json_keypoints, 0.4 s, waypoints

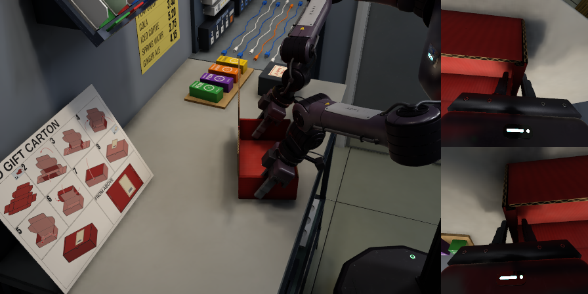R 546 -181 35, 50 -5 -87, 9 100 -1, 30. L 570 81 34, 50 -5 -86, 10 100 0, 26. Base. Camera 728 1039 891, -5 -80 -60, -100 6 -1
{"right": {"points": [486.4, -175.0, 138.5, 543.8, -206.4, 34.7, 548.6, -156.1, 34.5]}, "left": {"points": [509.8, 87.2, 137.5, 572.2, 104.1, 33.8, 567.8, 58.1, 34.0]}, "base": [0.0, 0.0, 0.000]}

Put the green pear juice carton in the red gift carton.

{"right": {"points": [490.3, -185.7, 235.6, 531.7, -231.4, 124.8, 539.4, -149.7, 124.4]}, "left": {"points": [507.8, 101.7, 208.9, 570.7, 131.2, 101.3, 550.0, 44.2, 102.5]}}
